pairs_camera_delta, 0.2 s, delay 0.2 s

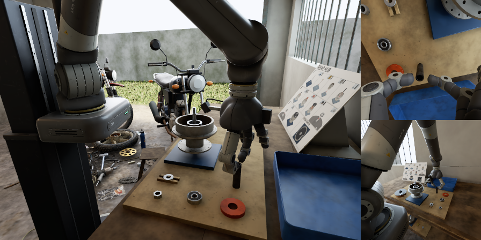R 144 111 526, 3 94 33, 60 -28 75, 28, tips 0 -27 158, 30 124 157, 0 24 160, -30 124 157. Camera 361, -3 -94 -33

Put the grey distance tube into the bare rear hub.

position x=+0 y=+0 z=+0 grip=-11 thumb thumb_x=+0 thumb_y=+4 thumb_z=+0 index index_x=+0 index_y=+0 index_z=+0 middle middle_x=+0 middle_y=-7 middle_z=+0 ring ring_x=+0 ring_y=+0 ring_z=+0
